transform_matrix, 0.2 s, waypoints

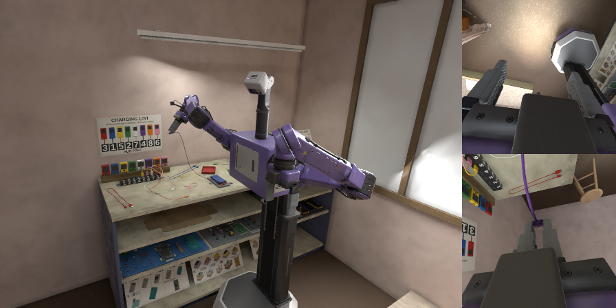R 335 -496 383, 61 1 -79, 0 100 1, 15. L 308 463 349, 0 0 -100, 0 -100 0, 94. Base. Camera 842 1049 753, -49 -82 -30, -86 50 4
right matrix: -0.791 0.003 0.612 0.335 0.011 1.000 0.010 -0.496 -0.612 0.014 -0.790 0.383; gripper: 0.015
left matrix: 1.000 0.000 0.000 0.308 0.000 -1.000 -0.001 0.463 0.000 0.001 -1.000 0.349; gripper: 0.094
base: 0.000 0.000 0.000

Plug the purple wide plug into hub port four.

right matrix: -0.911 -0.133 0.390 0.347 -0.187 0.977 -0.106 -0.521 -0.367 -0.169 -0.915 0.339; gripper: 0.000
left matrix: 1.000 0.000 0.000 0.308 0.000 -1.000 0.000 0.462 0.000 0.000 -1.000 0.349
base: 0.001 0.000 -0.001
